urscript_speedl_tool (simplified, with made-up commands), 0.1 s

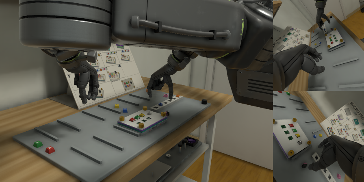R 90 277 843, 5 100 1, -94 4 33, 40, tips 13 2 105, 13 73 105, 5 36 62, -8 34 55, -18 33 50. L -123 222 639, 0 100 0, -32 0 -95, 21, tips 13 -23 104, 20 -56 106, 5 -57 105, -9 -34 55, -18 -33 50. Base. Camera 361, 1 30 95, 100 -3 0

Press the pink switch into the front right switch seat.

right: speedl(in_tool([0.000, -0.015, 0.010, 0.17, -0.04, -1.20]), a=5)
right: rq_move(180)
right: set_thumb([-0.002, 0.027, 0.001])
right: set_index([0.000, -0.027, 0.000])
right: set_middle([0.000, 0.000, 0.000])
right: set_ring([0.000, 0.000, 0.000])
right: set_little([0.000, 0.000, 0.000])
left: speedl(in_tool([0.000, 0.000, 0.000, 0.00, 0.00, 0.00]), a=5)
left: rq_move(187)
left: set_thumb([0.000, 0.000, 0.000])
left: set_index([0.000, 0.000, 0.000])
left: set_middle([0.000, 0.000, 0.000])
left: set_ring([0.000, 0.000, 0.000])
left: set_little([0.000, 0.000, 0.000])
set_base([0.000, 0.000, 0.00])
